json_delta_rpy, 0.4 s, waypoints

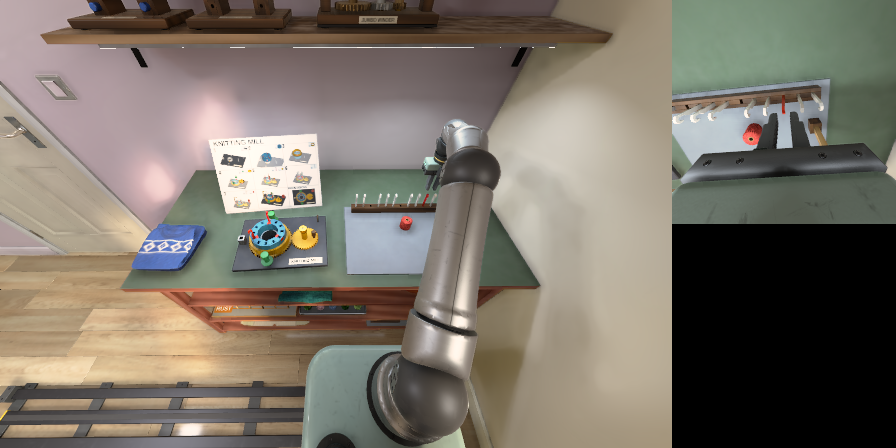R 686 -223 145, 0 0 -100, -1 -100 0, 17. Base. Head 0 50. Camera 9 150 724, 64 0 -77, 0 -100 0

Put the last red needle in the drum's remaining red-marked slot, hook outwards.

{"arm": {"position": {"x": 1.0, "y": 1.8, "z": -44.4}, "rotation": {"roll": 0.0, "pitch": -0.1, "yaw": 1.3}}}
